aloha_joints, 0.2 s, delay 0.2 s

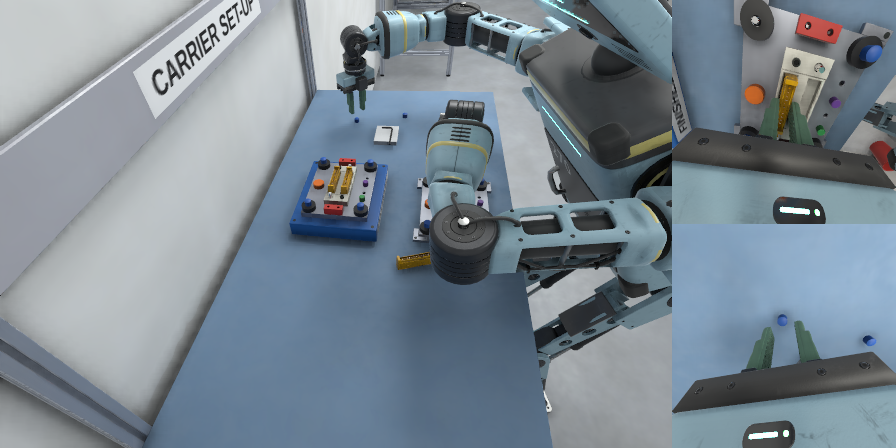R joints 121 67 -94 78 -89 88 -108, 534 -520 51, 0 -1 -100, -87 -49 0, 30. L joints 111 2 -85 111 84 -96 6, 331 -66 50, 0 -1 -100, -98 20 0, 15. Torso joints 384. Base. Camera 553 613 670, 6 -70 -71, -100 0 -9
[1.939, 0.042, -1.489, 1.944, 1.471, -1.680, 0.113, 0.13, 2.105, 1.167, -1.638, 1.356, -1.557, 1.536, -1.892, 0.27, 0.384, 0.000, 0.000, 0.000]

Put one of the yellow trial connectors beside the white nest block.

[1.935, 0.052, -1.495, 1.933, 1.466, -1.680, 0.096, 0.00, 2.105, 1.163, -1.638, 1.352, -1.557, 1.537, -1.892, 0.27, 0.384, 0.000, 0.000, 0.000]
